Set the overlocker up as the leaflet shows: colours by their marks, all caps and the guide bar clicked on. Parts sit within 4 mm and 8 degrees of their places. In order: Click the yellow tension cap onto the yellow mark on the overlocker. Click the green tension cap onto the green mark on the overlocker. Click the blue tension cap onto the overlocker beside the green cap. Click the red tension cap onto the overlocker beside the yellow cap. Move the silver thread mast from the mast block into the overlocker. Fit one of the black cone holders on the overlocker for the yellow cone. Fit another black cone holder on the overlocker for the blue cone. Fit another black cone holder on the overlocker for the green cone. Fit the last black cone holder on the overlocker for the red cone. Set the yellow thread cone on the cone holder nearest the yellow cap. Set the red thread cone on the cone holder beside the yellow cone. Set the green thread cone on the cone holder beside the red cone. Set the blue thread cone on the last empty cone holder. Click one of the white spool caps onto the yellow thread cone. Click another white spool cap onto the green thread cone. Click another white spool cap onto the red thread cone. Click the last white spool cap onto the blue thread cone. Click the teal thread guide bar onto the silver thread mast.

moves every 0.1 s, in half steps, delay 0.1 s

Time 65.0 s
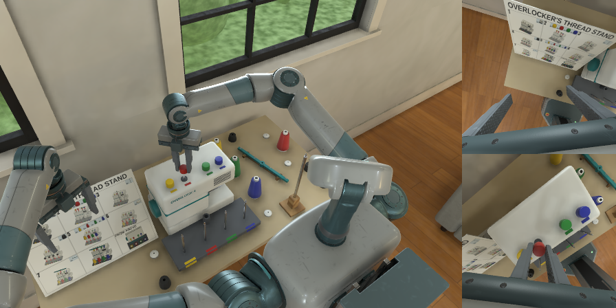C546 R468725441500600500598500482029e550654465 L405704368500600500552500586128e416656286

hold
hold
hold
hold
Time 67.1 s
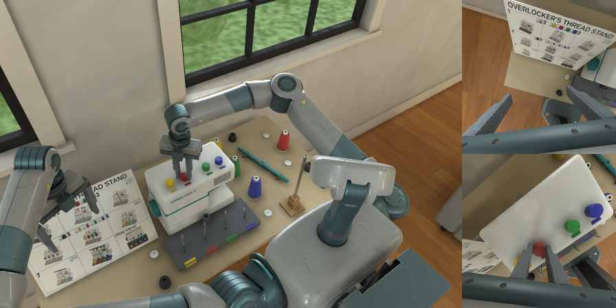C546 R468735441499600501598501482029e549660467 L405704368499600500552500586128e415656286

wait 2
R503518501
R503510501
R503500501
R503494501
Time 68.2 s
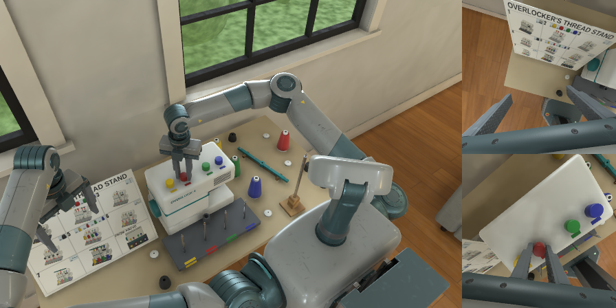C546 R468735441500600500598500482029e549660467 L405704368500600500552500586128e416656286

R502492499500500500517
hold
hold
hold
R504490499
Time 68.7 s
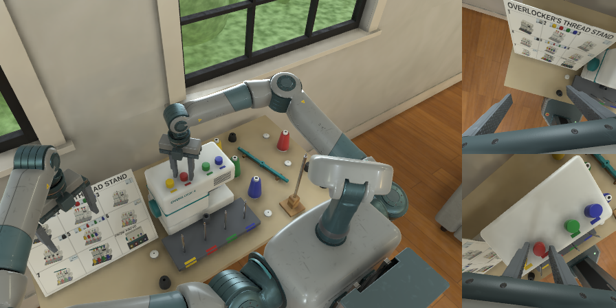C546 R468734441500600500598500482046e549659467 L405704368500600500552500586128e416656286

R504476499
R512448500500496500500e508470495
R520416501500492500500e517454494
R542394506500486500500e537442502
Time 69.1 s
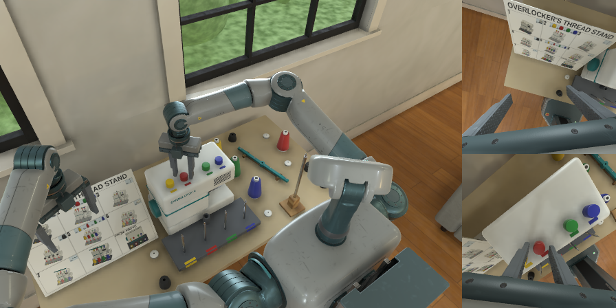C546 R468731441500600500598500482046e549657466 L405704368500600500552500586128e416656286

R569386507500484500500
R600398514500480500500
R624420517500478500500
R638444522500476500497
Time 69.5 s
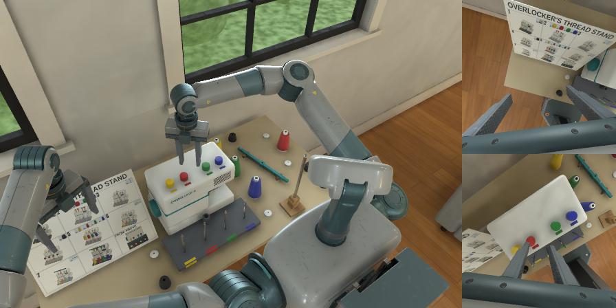C546 R476715442500600500600500490046e558648468 L405704368500600500552500586128e416656286

R648464523499476498500
R654476524499476498500e632492548
R656482523499476498500e635498543
R657484524499474498500e639504538
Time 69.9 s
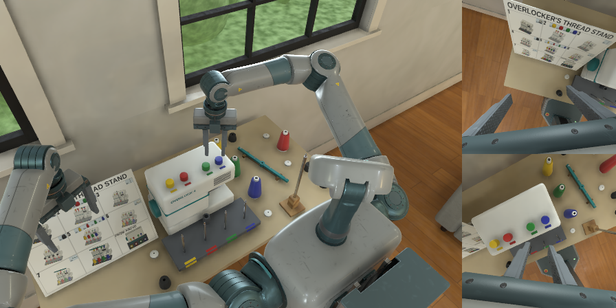C546 R501707446499600501600501505043e584644478 L405704368500600500552500586128e416656286

R657486524499474498500e641512532
R658490526499474498497e642518527
R656494527499474498500e646524522
R656498527499474498500e646530515
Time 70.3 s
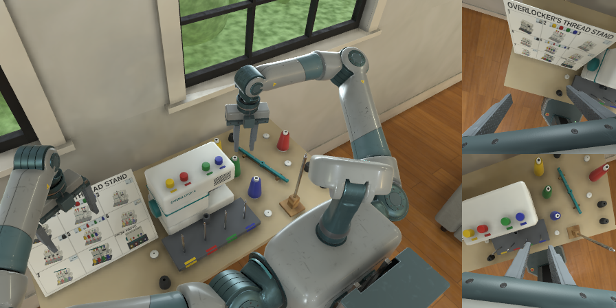C546 R522705450499600500599501517040e601645482 L405704368500600500552500586128e416656286

R656504527501476497500e647538509
R656512527501476497500e651546501
R655520525501478497500e654554495
R652530525499480498500e650560485
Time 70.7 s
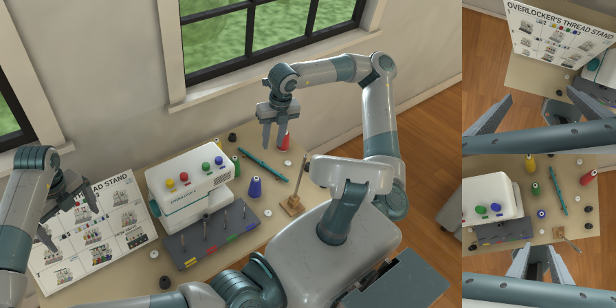C546 R546705454499600501595501530040e625650484 L405704368500600500552500586128e415656286

R643540521499482498500e644564480
R622542518499486498500
R591538512
R559526507
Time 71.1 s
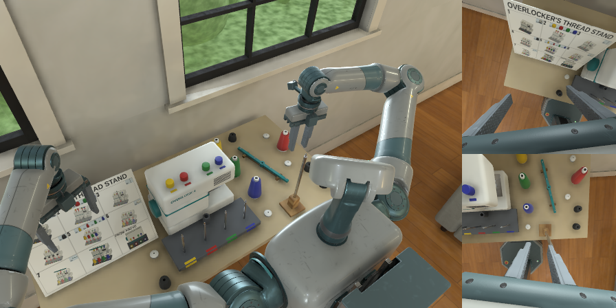C546 R568711458499600500592501540040e649659481 L405704368500600500552500586128e415656286

R532514501
hold
hold
hold
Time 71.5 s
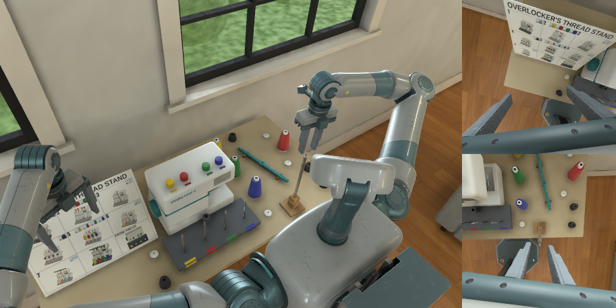C546 R575714459499600500591501542040e657664479 L405704368500600500552500586128e415656286

hold
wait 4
R502510499
R502524499
R503546501
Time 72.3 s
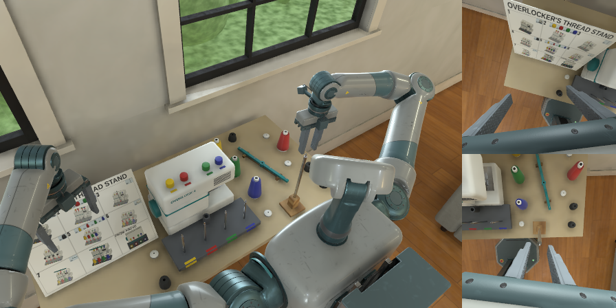C546 R575714459500600500591500542040e657664479 L405704368500600500552500586128e415656286

R504564502
R504578502e505534504
R503584501
R504582499
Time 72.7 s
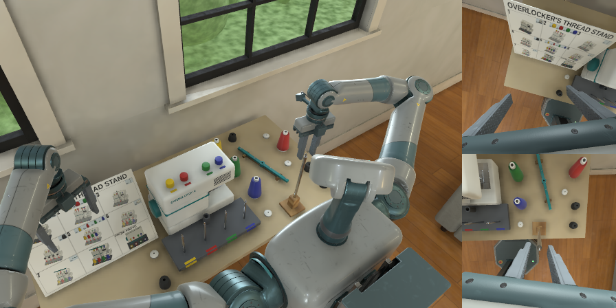C546 R576725460500600500591500541040e658669480 L405704368500600500552500586128e415656286

R503576498
R502560499
R502544499
R502526499
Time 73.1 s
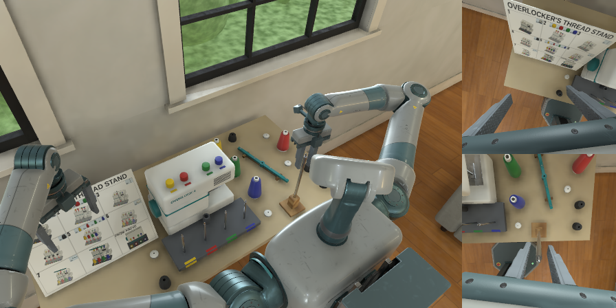C546 R576736460500600500591500542040e658674480 L405704368500600500552500586128e415656286

hold
hold
R502500499500500500461
hold
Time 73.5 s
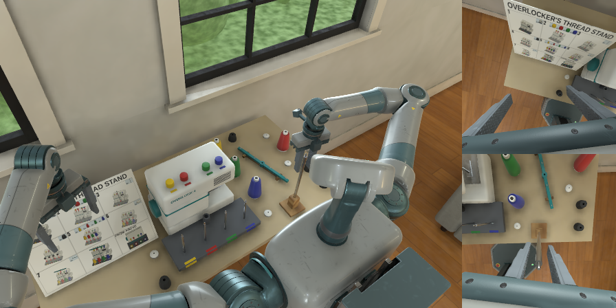C546 R576739460500600500591500542040e658676481 L405704368500600500552500586128e415656286

R502498499
hold
R502496499
R502484499
R502466499
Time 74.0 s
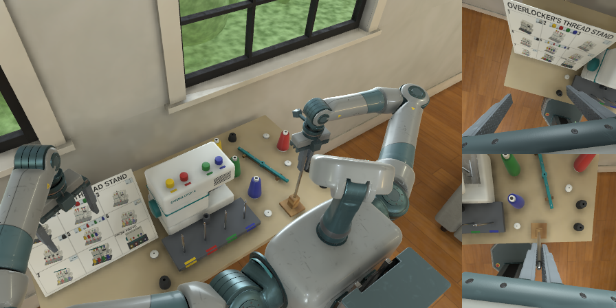C546 R576739460500600500591500542011e658675481 L405704368500600500552500586128e415656286

R501442497
R501420497e495462496
R502408496e493452493
R501400497
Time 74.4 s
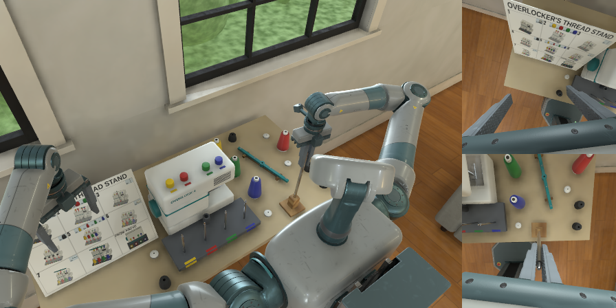C546 R576730460500600500591500542011e658670480 L405704368500600500552500586128e415656286

R495396496
R482394495
R453398490
R420404483e403426516
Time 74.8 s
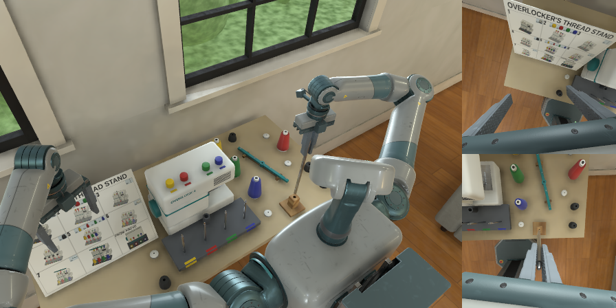C546 R575716459500600500591500542011e656665479 L405704368500600500552500586128e415656286

R391420476500496500500e373422518
R372436472500494500500e358428516
R362456471501492502500e350444515
R356472470501490502500e346454510
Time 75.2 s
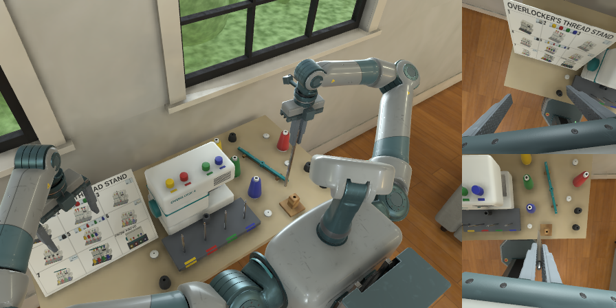C546 R560703457500600500590500543011e639653482 L405704368499600500552500586128e415656286

R355488468501490502500e345466503
R354500466501488502500e344476499
R354514464501488502500e348488494
R356522463501488502500e349498489
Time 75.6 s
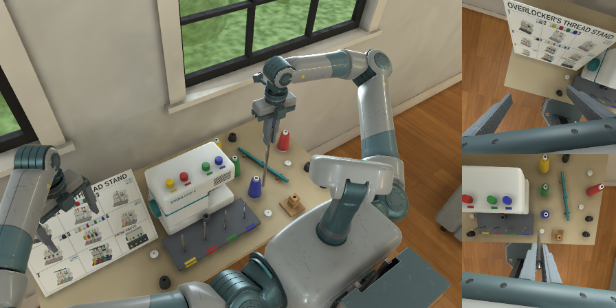C546 R537700452501600500588499548011e614646483 L405704368500600500552500586128e415656286

R363536458501488502500e354508485
R367546453499490503500e358516480
R372556447499490503500e363524477
R377564444499490503500e367530472
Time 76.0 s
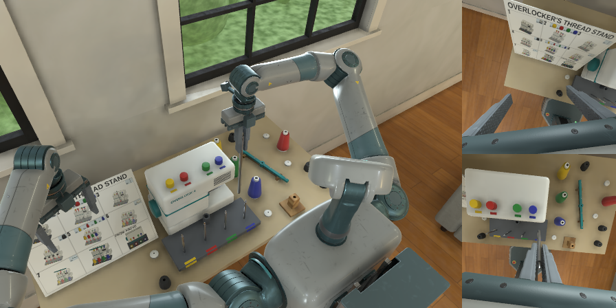C546 R514704446501600500585499553011e591646481 L405704368500600500552500586128e416656286

R383566445
R392562448
R413548459
R438534471
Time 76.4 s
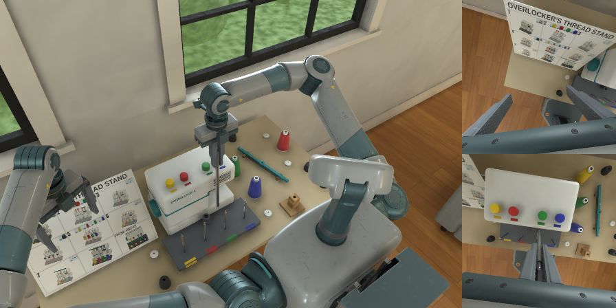C546 R495714437501600500582499557011e570650476 L405704368500600500552500586128e416656286

R466518484
R486508493
hold
hold
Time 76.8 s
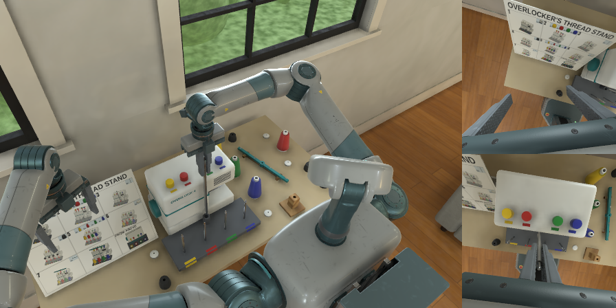C546 R487719434500600500582500557011e562653473 L405704368500600500552500586128e416656286

hold
R504508499
R504520499
R504530499
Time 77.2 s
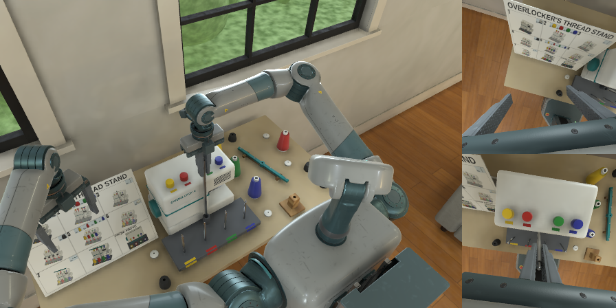C546 R486720433500600500582500557011e562653473 L405704368500600500552500586128e416656286

R504532499
R504530499
R504524499
R504516499
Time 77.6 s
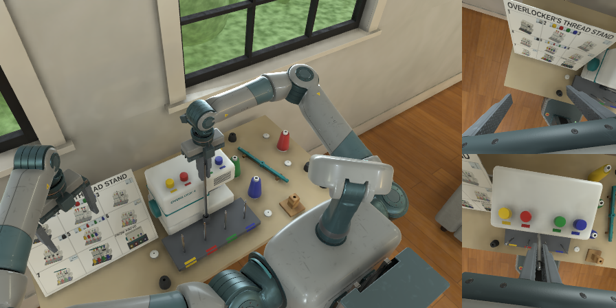C546 R487725433500600500582500557011e562656474 L405704368500600500552500586128e415656286

hold
hold
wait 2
R502508499
R502520499
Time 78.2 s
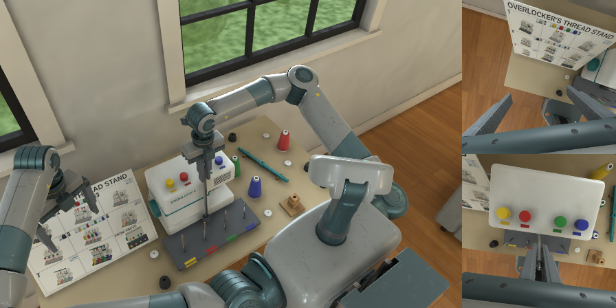C546 R487726433500600500582500557011e562657474 L405704368500600500552500586128e415656286

R502534499e494516502
R503540501
R504536499
R504528499
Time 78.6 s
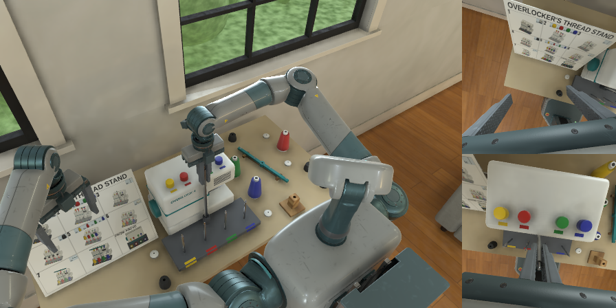C546 R486732434500600500582500557011e561660475 L405704368500600500552500586128e416656286

R503518498
R502508499500500500523
R502502499
hold
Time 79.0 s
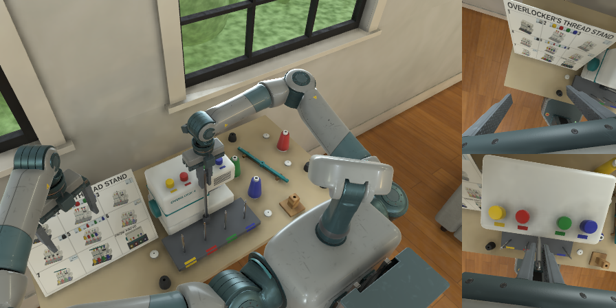C546 R487735434500600500582500557032e561661475 L405704368500600500552500586128e416656286

hold
R504496499 L504500499500500500496
R504484499 L510508501
R503466498 L520522501500500500490
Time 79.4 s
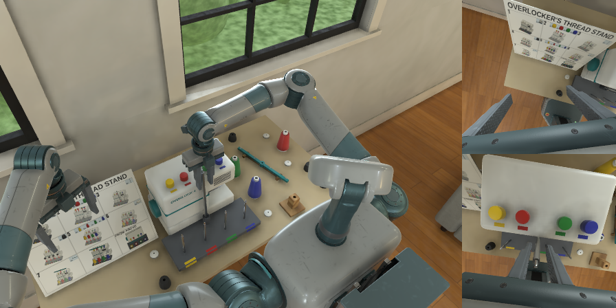C546 R487735434500600500582500557034e561661475 L405704368500600500552500586124e415656286

R502432499 L537546502499502498500
R502400499 L553572501498506497487
R504374499 L565594501497508495500
R504358499e510424475 L575608501497510495487
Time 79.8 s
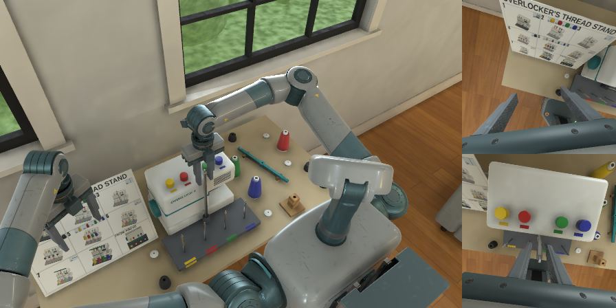C546 R486724434500600500582500557034e562655474 L410712369500600499553500585101e414660285

R506350498e509420470 L579614501496512493500e488542510
R507346500e509420466 L580618502496512493487
R507346500e506424462 L580620502496512491500e482548524
R510348501 L580620505496512491489
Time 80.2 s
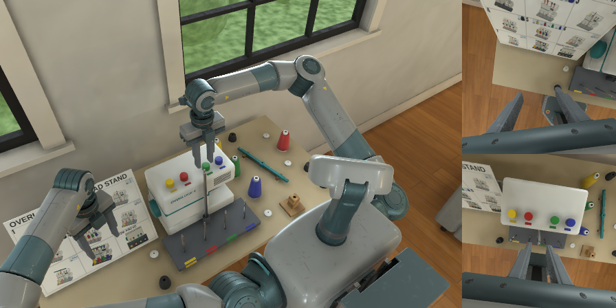C546 R487701434500600500582500557034e564642469 L422731369503600496558501581075e412666287

R515348505 L580620505496514491500
R523352509e523414451 L578618506495514492500
R538368518e536418460 L578618506496514493500e481538555
R555392529e557422470 L578620506496512493500e480542561
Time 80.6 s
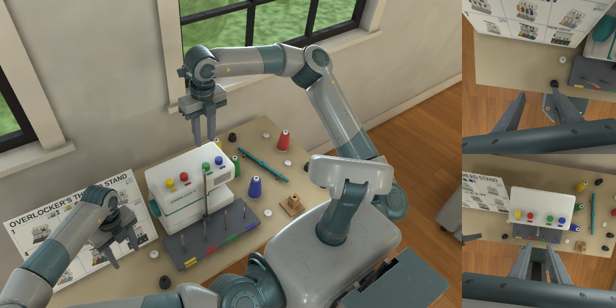C546 R488681434500600500582500557034e566633464 L432748370507600493563501578064e410670292

R577430545500502500500e579446496 L579620508496512493500
R597468561500506500500e598472522 L576620507496512493500
R611498575500514500500e613498541 L573614510496510493500
R620518582500524500500e619514551 L566606510497508495500
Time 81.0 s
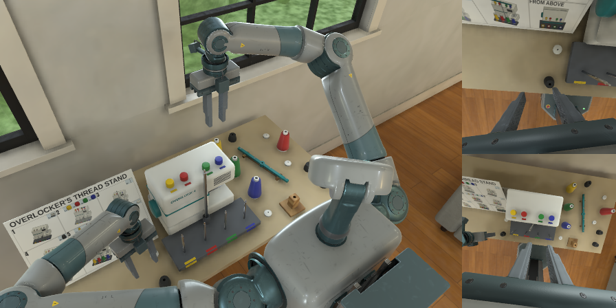C546 R498667440500600500583500556034e578623462 L444767371510599490568501573064e407676303

R624526584500532500500e624522551 L553584508499506496500e492546558
R624530584500538500500e625528545 L538560504e494548535
R624532584500540500500e624532541 L523534502e497538514
R623534582500540500500e623536534 Le499524506
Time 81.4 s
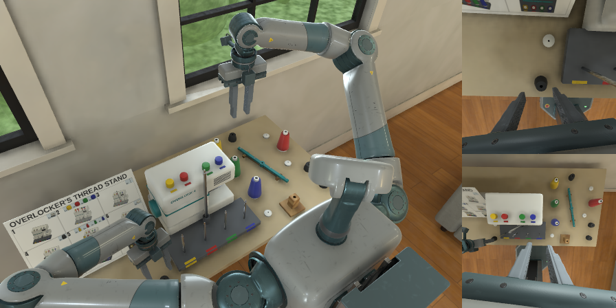C546 R516671454499600500590501543034e598625470 L453782373512598487571500570064e406683313

R624534584502538499500e621540528
R626536583499534498500e618544523
R626536583499524498500e616550520
R626536583e614554517
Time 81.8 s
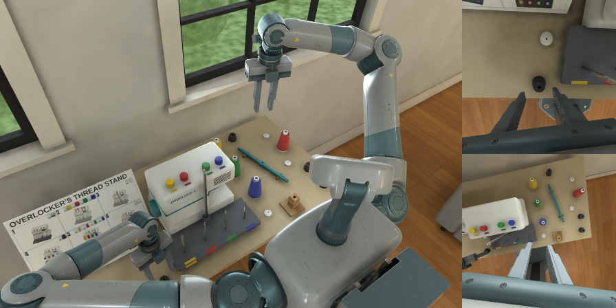C546 R538677469499600500598501521034e623633475 L454784373512599488571500570064e405686313

R626538583502506499500e610558512
R625538581e610562507
R623540579502502499500e602562503
R625540578e600566499
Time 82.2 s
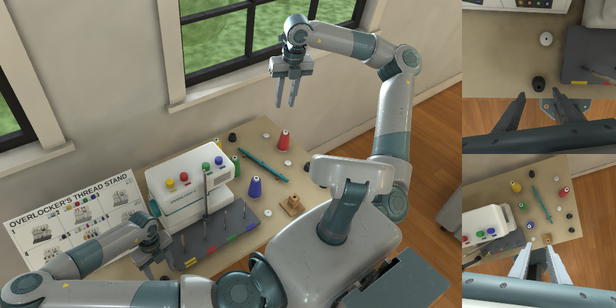C546 R557683482499600500598501517034e641642477 L454784373512599488571500570064e405686313

R625542574e597566494
R627546570e595566488
R628550565e593566482
R629556555e593568478
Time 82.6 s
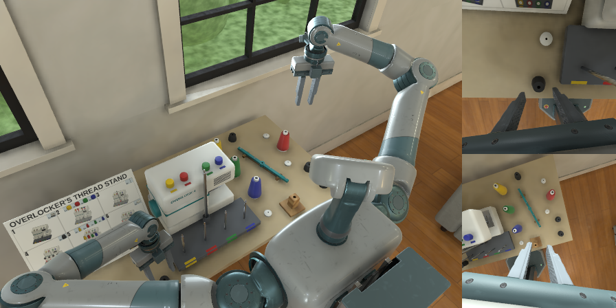C546 R574689493499600500599501517034e653650476 L454784373512599488571500570064e405686313

R625560545e588566474
R615560537
R592550528
R566536521
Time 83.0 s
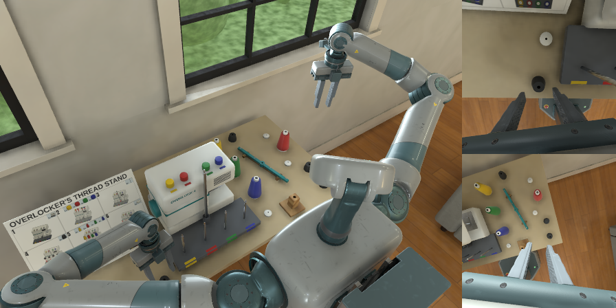C546 R594698501499600500599501517034e668661471 L454784373512599488571500570064e405686313

R538520511
hold
hold
hold
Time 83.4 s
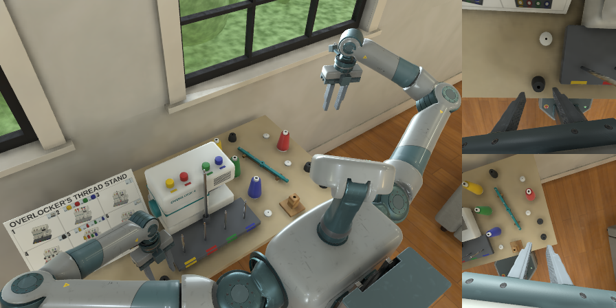C546 R602703504500600500599500517034e674666469 L454784373512599488571500570064e405686313

hold
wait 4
L499514498
L500534500
L498560501498500501500
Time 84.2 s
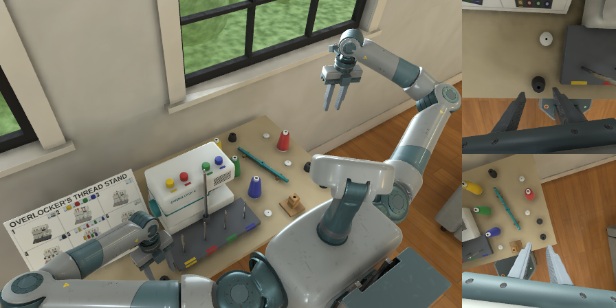C546 R602703504500600500599500517034e674666469 L454786373512599488571500570064e405687314

L498576501
L499572498
L499558498
L501536497
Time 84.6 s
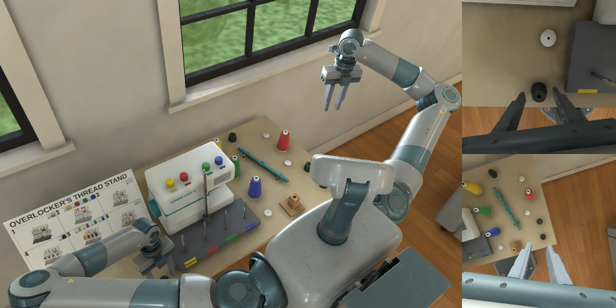C546 R602703504500600500599500517034e674666469 L454797373512598487571501570064e405692318

hold
hold
L501500497500500500460
L501498497500500500460e499496503
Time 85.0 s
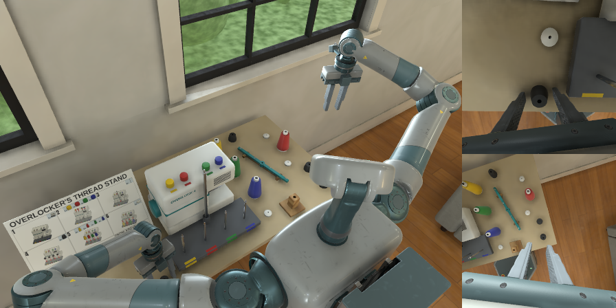C546 R602703504500600500599500517034e674666469 L454799373512598487571501570064e405694318

L499498498500500500460e499496503
L499498498500500500490e499496503
L500496500500500500490e498496501
L502486499500500500490e498488501
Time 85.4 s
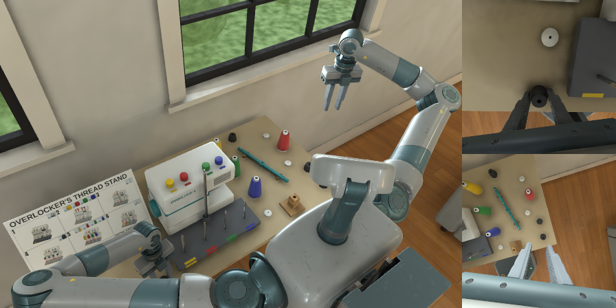C546 R602703504500600500599500517034e674666469 L453799373512598487571501570041e405693318

L502468499
L504436502500502500500
L505404508500504500500
L514380517500508500500
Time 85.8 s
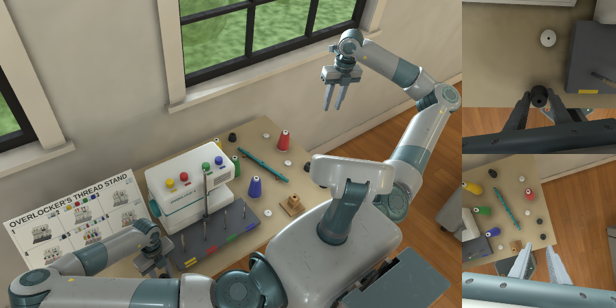C546 R602703504500600500599500517034e674666469 L454794373512598487571501570041e405691317

L516366525500512500500e503434512
R501498497 L523362535500516500500e505428530
L527362545500516500500e509424547
L537372560500518500500e513426571
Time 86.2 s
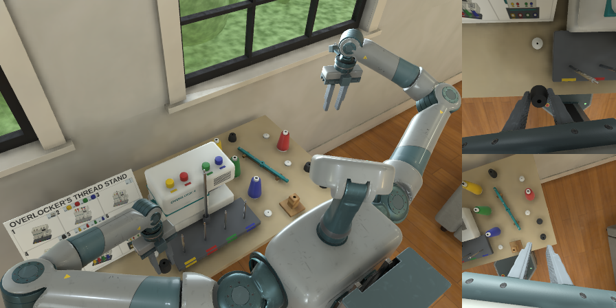C546 R602703504500600500599500517034e674666469 L456773378511599487576500565041e406681318

L544386574499516498500e518432593
L551416589499514498500e523442612
L552444595499510498500
L546472582500508500500
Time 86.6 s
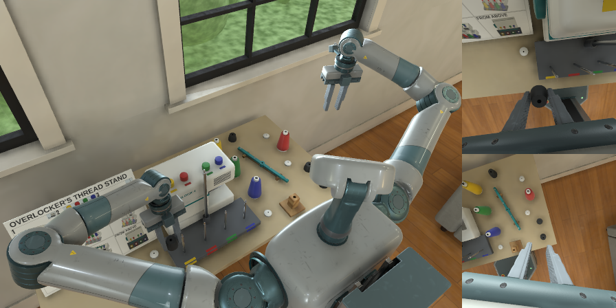C546 R602703504500600500599500517034e674666469 L463756390510598486581501559041e408670330

L535490561
L520500535
L510502515
hold
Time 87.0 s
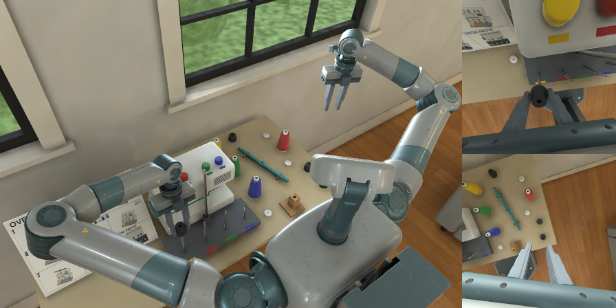C546 R602703504500600500599500517034e674666469 L468754400509598485583501556041e411667345

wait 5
L498498497
hold
hold
hold
